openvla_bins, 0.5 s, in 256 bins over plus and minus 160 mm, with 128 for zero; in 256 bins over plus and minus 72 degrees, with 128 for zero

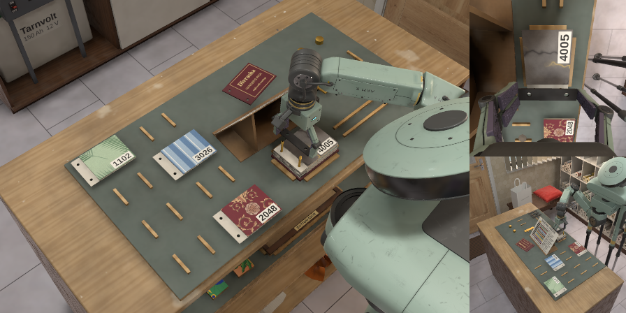R 155 -40 1395, 2 59 80, 66 60 -46, 99. Base. Camera 1198, -1 -60 -80

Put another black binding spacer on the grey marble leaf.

121 135 128 128 128 128 190 128 128 128
